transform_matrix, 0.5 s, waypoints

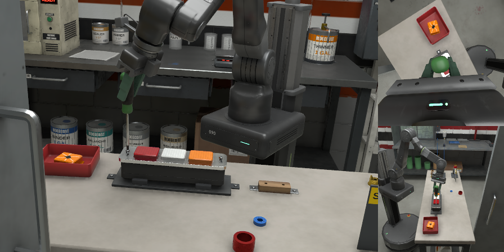R 594 -42 234, 6 -40 -92, -99 -17 1, 33. Base. Camera 1318 696 546, -75 -56 -36, -62 79 5
matrix: 0.155 -0.986 0.058 0.594 -0.903 -0.165 -0.396 -0.042 0.400 0.009 -0.917 0.234; gripper: 0.033
base: 0.000 0.000 0.000

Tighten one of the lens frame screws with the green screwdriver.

matrix: -0.391 -0.905 -0.170 0.596 -0.829 0.426 -0.362 -0.042 0.400 -0.001 -0.916 0.231; gripper: 0.023
